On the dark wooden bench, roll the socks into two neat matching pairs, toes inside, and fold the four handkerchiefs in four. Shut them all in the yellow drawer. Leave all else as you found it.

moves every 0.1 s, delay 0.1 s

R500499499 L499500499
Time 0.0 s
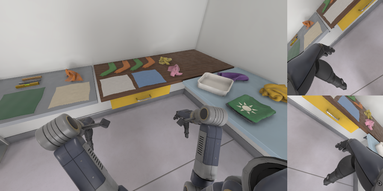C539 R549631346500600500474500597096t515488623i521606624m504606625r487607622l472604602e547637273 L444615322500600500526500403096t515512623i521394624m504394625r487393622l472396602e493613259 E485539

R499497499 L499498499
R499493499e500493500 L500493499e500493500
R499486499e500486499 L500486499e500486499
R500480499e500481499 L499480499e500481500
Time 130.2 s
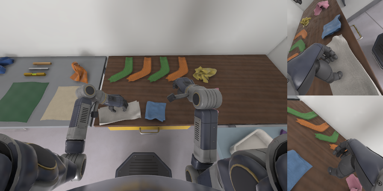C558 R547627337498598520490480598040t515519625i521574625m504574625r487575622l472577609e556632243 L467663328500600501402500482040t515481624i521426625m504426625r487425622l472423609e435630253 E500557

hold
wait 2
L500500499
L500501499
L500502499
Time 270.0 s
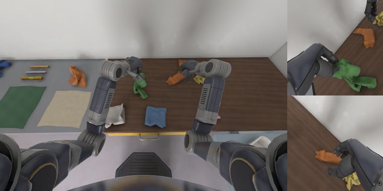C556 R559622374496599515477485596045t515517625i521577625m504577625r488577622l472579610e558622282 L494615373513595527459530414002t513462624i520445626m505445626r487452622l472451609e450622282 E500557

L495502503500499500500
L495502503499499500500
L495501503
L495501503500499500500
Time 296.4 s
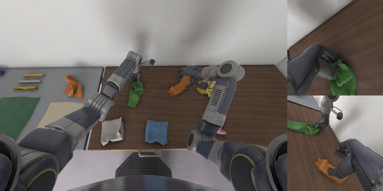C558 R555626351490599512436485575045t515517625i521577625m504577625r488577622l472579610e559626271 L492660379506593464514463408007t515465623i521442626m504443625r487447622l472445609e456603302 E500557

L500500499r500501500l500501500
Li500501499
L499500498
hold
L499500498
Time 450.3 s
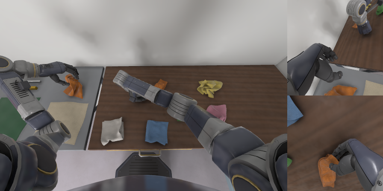C558 R506658349583548529455588484024t515528624i521567625m504566625r487565622l472567610e539602301 L408616348520597515424525440040t515481625i521426626m504425625r488425622l472423609e415615277 E500557

R501498499
R501498498500500501500
hold
hold
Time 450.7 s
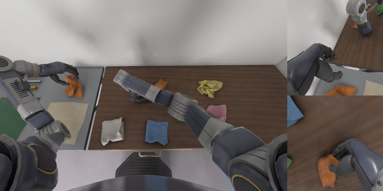C558 R506657349582550529453587484023t515528624i521565626m504566625r487566622l472568610e539602301 L408616348520597515424525440040t515481625i521426626m504425625r488425622l472423609e415615277 E500557

hold
R498500498
R496499498500500501500
R496498498499500502500
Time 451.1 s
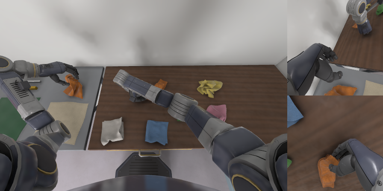C558 R505657349582550529453587484022t515528624i521565626m504566625r487566622l472568610e539602301 L408616348519597515424525440040t515481625i521426626m504425625r488425622l472423609e415615277 E500557

R496499497499500502500
R496499497499500502500
R495498497499500502500
R495498497499500502500
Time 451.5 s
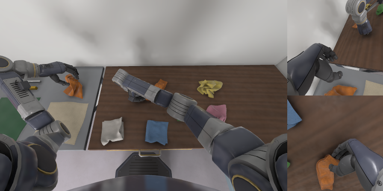C558 R503657348580553528450585482022t515528624i521565626m504566625r487566622l472568610e538602301 L408616348519597515424525440040t515481625i521426626m504425625r488425622l472423609e415615277 E500557

R495498497499500503500
R495497497499500503500
R496496497499500504500
R497494498498500506500
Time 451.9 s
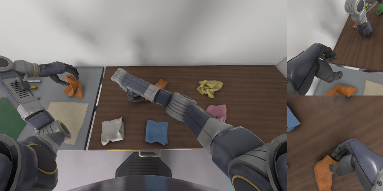C558 R500656347577557527446582481022t515528624i521565626m504566625r487566622l472568610e538602301 L408616348520597515424525440040t515481625i521426626m504425625r488425622l472423609e415615277 E500557

R499491498497501509500
R500486498496501512500
R500483498495500513500
R501483499495500514500
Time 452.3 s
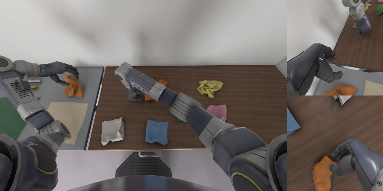C558 R499651346567571523433571477022t515528624i521565626m504566625r487566622l472568610e543603301 L409616348520597515424525440040t515481625i521426626m504425625r488425622l472423609e415615277 E500557

R503484500495500514500
R505486501495500514500
R507487501495500515500
R509488502495500515500
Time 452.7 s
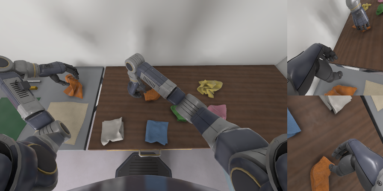C558 R499646347549585517419552472022t515528624i521565626m504566625r487566622l472568610e550606300 L408616348520597515424525440040t515481625i521426626m504425625r488425622l472423609e415615277 E500557

R511489503495500514500
R512491503495500513500
R513492503495500512500
R513493503496500512500
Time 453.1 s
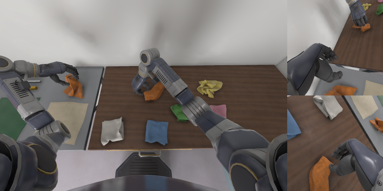C558 R503642348531595510411532469022t515528624i521565626m504566625r487566622l472568610e555608298 L408616348520597515424525440040t515481625i521426626m504425625r488425622l472423609e414615277 E500557

R513494503496500511500
R513495503496500510500
R513495504497500509500
R512496503497500508500
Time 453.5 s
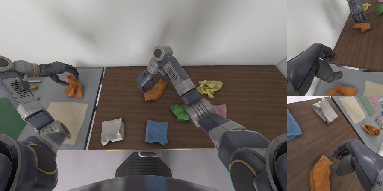C558 R508640350515599505407516467022t515528624i521565626m504566625r487566622l472568610e559609297 L408616348520597515424525440040t515481625i521426626m504425625r488425622l472423609e414615277 E500557

R512497503498500507500
R511498502498500506500
R510498502498500506500
R509498502498500506500
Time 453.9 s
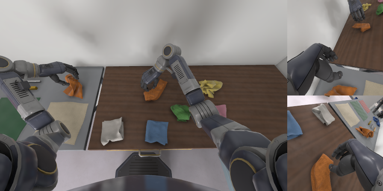C558 R512639351505600502406505467022t515528624i521565626m504566625r487566622l472568610e562609296 L408616348519597515424525440040t515481625i521426626m504425625r488425622l472423609e414615277 E500557

R509498502498500505500
R506499501
hold
hold
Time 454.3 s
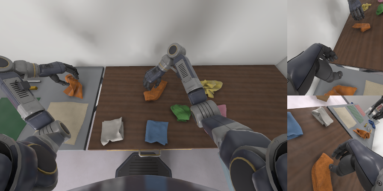C558 R514639352500600500406500467022t515528624i521565626m504566625r487566622l472568610e563609296 L408616348519597515424525440040t515481625i521426626m504425625r488425622l472423609e414615277 E500557

R502503499500499501500t500496500i500504500m500504500r500504500l501504500
R503507499500498501500t500490500i500510500m500510500r500510500l501510500
R503509500499497501500t500491500
R503510501499496502500
R504511501499495502500
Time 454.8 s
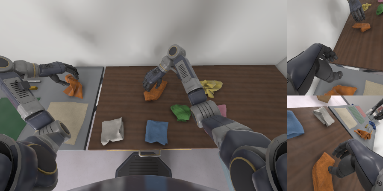C558 R515642352499600499407498464040t515519624i521574626m504575625r487575622l473577610e563608296 L408616348519597515424525440040t515481625i521426626m504425625r488425622l472423609e414615277 E500557

R505512501499494502500
R504513501499493503500
R504515500499493503500
R504515500499493503500
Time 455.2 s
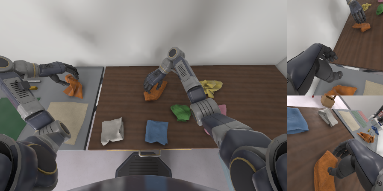C558 R516648353495600497411494455042t515518624i521575626m504576625r487576622l473578610e562606298 L408616348519597515424525440040t515481625i521426626m504425625r488425622l472423609e414615277 E500557

R504515501499492503500
R502514500499494502500
R501512499500497501500
R501511499
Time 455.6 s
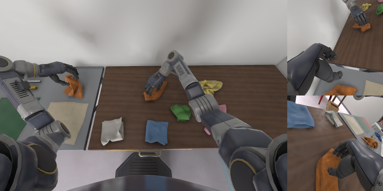C558 R517655353492600494416490447042t515518624i521575626m504576625r487576622l473578610e560604301 L408616348519597515424525440040t515481625i521426626m504425625r488425622l472423609e414615277 E500557

R501510498
R501508498
R501506499
R501505499
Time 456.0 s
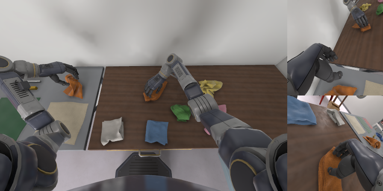C558 R517659353492600495416490446042t515518624i521575626m504576625r487576622l473578610e559604301 L408616348519597515424525440040t515481625i521426626m504425625r488425622l472423609e414615277 E500557

R500504499
R500503499
R501502499
hold
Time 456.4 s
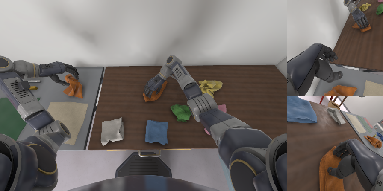C558 R517661354492600495416490446042t515518624i521575626m504575625r487576622l473578610e559604301 L408616348519597515424525440040t515481625i521426626m504425625r488425622l472423609e414615277 E500557

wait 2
R501500498
R501501498
R501502499
R500502499
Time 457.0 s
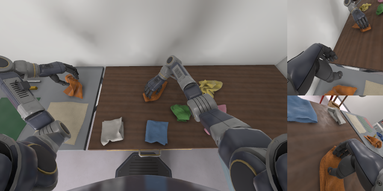C558 R517661353492600495416490446042t515518624i521575626m504575625r487576622l473578610e559604301 L408616348519597515424525440040t515481625i521426626m504425625r488425622l472423609e414615277 E500557

hold
R501502498m500500501
hold
R501502498
R501503498
Ri500501499
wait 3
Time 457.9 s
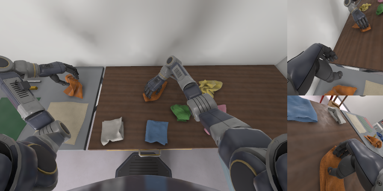C557 R517662354492600495416490446042t515518624i521576625m504575625r487576622l473578610e559604301 L408616348519597515424525440040t515481625i521426626m504425625r488425622l472423609e414615277 E500557

R501503498t499500500
hold
Ri500500501m500501500
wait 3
Rt499499501
hold
Ri500499500
Rm501501501
hold
hold
Rt499499500
Rm500501500
Rt499499499i500500499
Rt500506500i500494500m499495500r500494500l500497500
Rt500505500i500495500
Rm500495500r500494499
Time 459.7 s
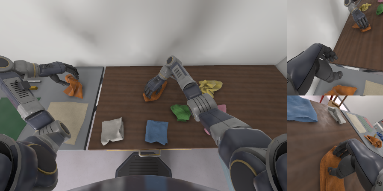C557 R517662354492600495416490446037t515520625i521572625m504573625r487573622l473576610e559604301 L408616348519597515424525440040t515481625i521426626m504425625r488425622l472423609e414615277 E500557

Rt500505500i500495500m500495500r501494499l500497500
Rt500505500i500495500m500495500r500494500
R501503498t500506500i500495500r500495500l500497500
Rt500506500i500494500m500496501r500495500l500496500
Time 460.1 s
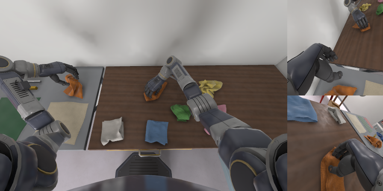C557 R517662354492600495416490446027t515525625i521567626m504568625r487566622l473573610e559604301 L408616348520597515424525440040t515481625i521426626m504425625r488425622l472423609e414615277 E500557

Rt500506500i500494500m500496501r500495500
Rt500506499i500494499m500495500r500495500l500496500
Rt500506500i500493500m500495500r500495500l500495500
Rt500506500i500494500m500495500r500494500l500494500
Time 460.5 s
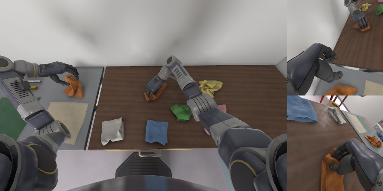C557 R517662354491599495416490446015t515531625i521561626m504563625r487560622l473568610e559604301 L408616348520597515424525440040t515481625i521426626m504425625r488425622l472423609e414615277 E500557

Rt500505500i500494500m500496501r500494500l500494499
Rt500507499i500492499m500495500r500494500l500494499
R502504498t500508499i500492499m500495500r500494500l500494500
Ri500491498m500495500r500494499
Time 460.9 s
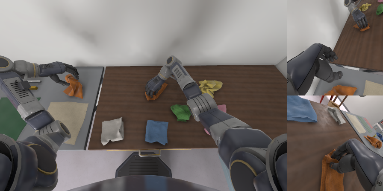C557 R517662354491599495416490446007t515535625i521556627m504558625r487553622l472560609e559604301 L408616348520597515424525440040t515481625i521426626m504425625r488425622l472423609e414615277 E500557

Rt501515495i499490496m500497498r500496499l500492500
Rt503531487i498482493m501492497r501497499l500492500
R502503499t506543477i497475488m501488495l500493500
Rt506542477i497473488m501488495
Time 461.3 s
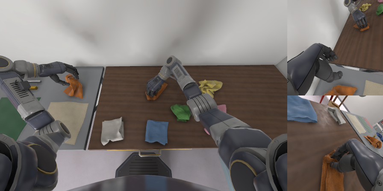C557 R517662354491599495416490446003t514538625i521555627m504557625r487549622l472551609e559604301 L408616348520597515424525440040t515481625i521426626m504425625r488425622l472423609e415615277 E500557

R502504498i497473487r500498500
hold
Rt506540477
R502503498t506541477m500487494
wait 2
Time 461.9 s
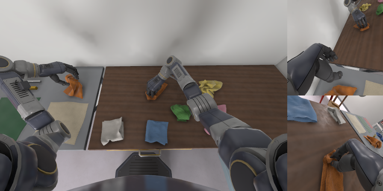C557 R517661354491599495416490446000t514540624i522554627m503556625r487548622l472549609e559604301 L408616348519597515424525440040t515481625i521426626m504425625r488425622l472423609e414615277 E500557

R502504498i496473487m501487494
hold
hold
R502503498
hold
hold
hold
R501504498
hold
hold
R502503498
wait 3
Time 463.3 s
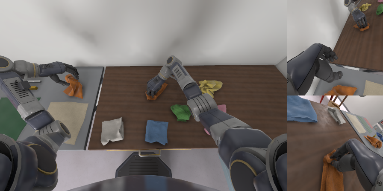C557 R517661354491599495416490446000t514540624i522554627m503556625r487548622l472549609e559604301 L408616348520597515424525440040t515481625i521426626m504425625r488425622l472423609e414615277 E500557

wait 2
R501502498501500498500
R500500498502500496500
R501499498502500495500
R501498498503500495500m502487494
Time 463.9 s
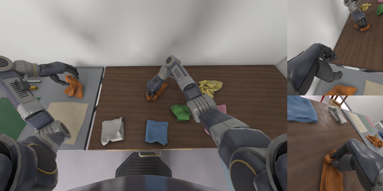C558 R517661354496600497416495446000t514541624i522554627m503556625r487548622l472549609e559605300 L408616348520597515424525440040t515481625i521426626m504425625r488425622l472423609e414615277 E500557

R500497498503500495500
R500497498503500495500
R500496498504500495500
R500495498504500494500
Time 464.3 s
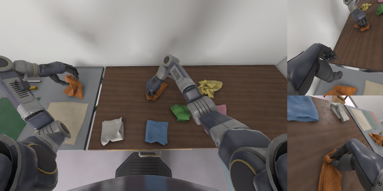C558 R517660353503600503416504446000t513542624i522554627m504555625r487547622l472549609e560607298 L408616348519597515424525440040t515481625i521426626m504425625r488425622l472423609e414615277 E500557

R499494498504500493500
R499494498504500493500
R499494498505500493500
R500494498506500492500
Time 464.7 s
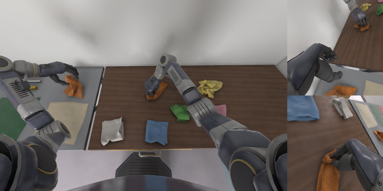C558 R517657353514599509417517447000t513542624i522553627m504555625r488547622l472549609e560608297 L408616348519597515424525440040t515481625i521426626m504425625r488425622l472423609e414615277 E500557

R500494498506500491500
R499495498506500490500
R499495498506500490500
R499495498507500490500
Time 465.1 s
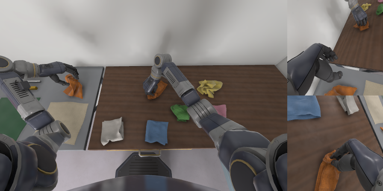C558 R517655353529594518421534449000t513542624i522553627m504555625r488547622l472549609e559609297 L408616348519597515424525440040t515481625i521426626m504425625r488425622l472423609e414615277 E500557

R499496498507500489500
R499497498507500489500
R499496498508501489500
R499497497508501488500
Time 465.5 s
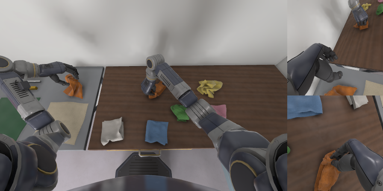C558 R516653353544585528428552454000t513542624i522553627m504555625r488547622l472549609e558609297 L408616348520597515424525440040t515481625i521426626m504425625r488425622l472423609e414615277 E500557

R499498498507500488500
R499498498507500488500
R499498498508501488500
R499498498508501488500
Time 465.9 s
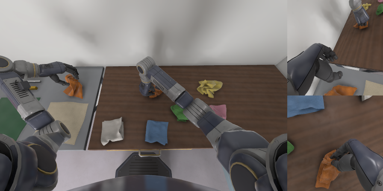C558 R516652353559572536439569462000t513542624i522553627m504555625r488547622l472549609e555608297 L408616348519597515424525440040t515481625i521426626m504425625r488425622l472423609e414615277 E500557

R499498498508501488500
R499499498507501488500
R499499497507500489500
R499499497507500490500
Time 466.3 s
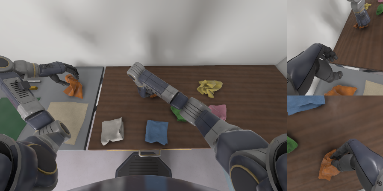C558 R516651353571556542452583471000t513542624i522553626m504555625r488547622l472549609e552607298 L408616348519597515424525440040t515481625i521426626m504425625r488425622l472423609e414615277 E500557

R499500498506501490500
R499500499506501490500
R500500498506500491500
R500500498505500492500
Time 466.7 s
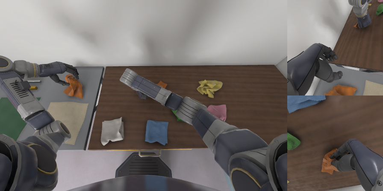C558 R516651353579540546465591479000t513542624i522553626m504555625r488547622l472549609e548607299 L408616348519597515424525440040t515481625i521426626m504425625r488425622l472423609e415615277 E500557

R500500498505501492500
R499500498505500492500
R499500498504500493500
R500500498504500494500
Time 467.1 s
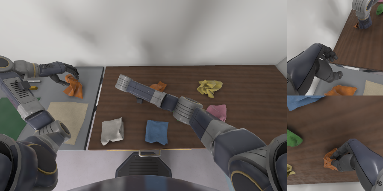C558 R515650352583527548477596486000t513542624i522553626m504555625r488547622l472549609e544606299 L408616348519597515424525440040t515481625i521426626m504425625r488425622l472423609e415615277 E500557

R500500498504500495500
R501500499503500495500
R500500499503501495500
R500500498503501496500
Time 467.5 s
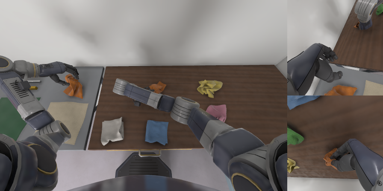C558 R515650352585518549484598491000t513542624i522553626m504555625r488547622l472549609e541605299 L408616348519597515424525440040t515481625i521426626m504425625r488425622l472423609e415615277 E500557

R500500498503500496500
R500500499503500496500
R501500499
hold
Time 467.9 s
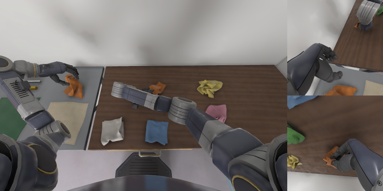C558 R515650352586512549490599494000t513542624i522553626m504555625r488547622l472549609e539605299 L408616348520597515424525440040t515481625i521426626m504425625r488425622l472423609e415615277 E500557

hold
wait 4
R500500499
R499501498
R499502498
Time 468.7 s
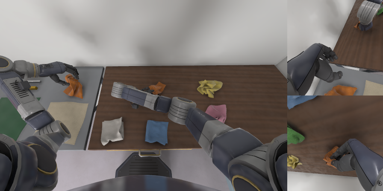C558 R514651352586512549489599494000t513542624i522553626m504555625r488547622l472549609e538605298 L408616348519597515424525440040t515481625i521426626m504425625r488425622l472423609e415615277 E500557

R499502498
R499502497
R499502497
R498502498
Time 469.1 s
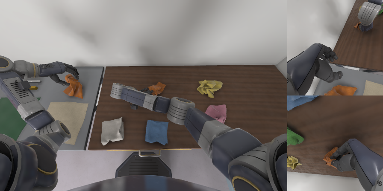C558 R513652351586512549489599494000t513542624i522553626m504555625r488547622l472549609e537605298 L408616348520597515424525440040t515481625i521426626m504425625r488425622l472423609e415615277 E500557

R497502498
R497502497500500500500
R497503497
R497502497499501501500
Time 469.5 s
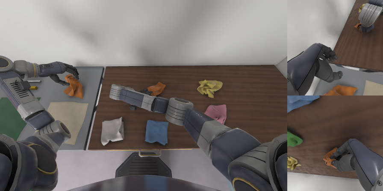C558 R512653350586512549490599494000t513542624i522553626m504555625r488547622l472549609e535605298 L408616348519597515424525440040t515481625i521426626m504425625r488425622l472423609e415615277 E500557

R497501496498501502500
R497501496498501503500
R496501497499501504500
R496501497499501504500
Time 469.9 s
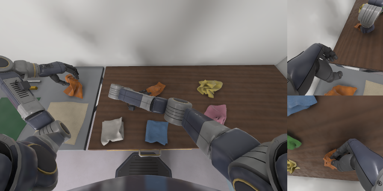C558 R510654349587517547485599492000t513542624i522553626m504555625r488547622l472549609e534605297 L408616348519597515424525440040t515481625i521426626m504425625r488425622l472423609e415615277 E500557

R496500497498501503500
R497500497498501503500
R497500497499502503500
R497501496499502503500
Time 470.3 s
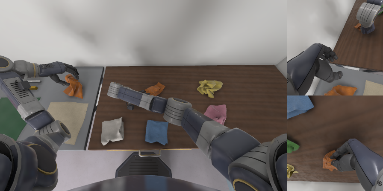C558 R508655348587522545480598490000t513542624i522553626m504555625r488547622l472549609e534604297 L408616348520597515424525440040t515481625i521426626m504425625r488425622l472423609e415615277 E500557

R496501496498501503500
R496500497498501503500
R496500497499501503500
R496500497499501504500
